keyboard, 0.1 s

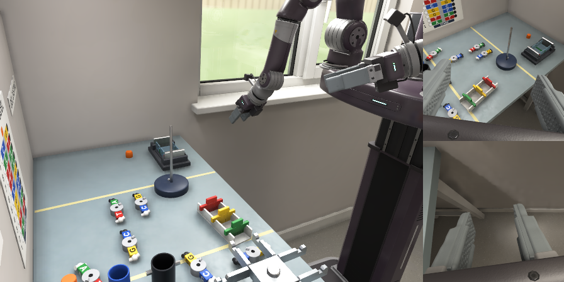R 119 414 1119, -38 79 48, 80 2 60, 46. L 259 153 651, -89 40 22, 30 13 95, 94. Base. Camera 537, 2 42 91, 100 -4 0

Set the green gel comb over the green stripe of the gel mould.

R> a1 r3 s21 q3 j1
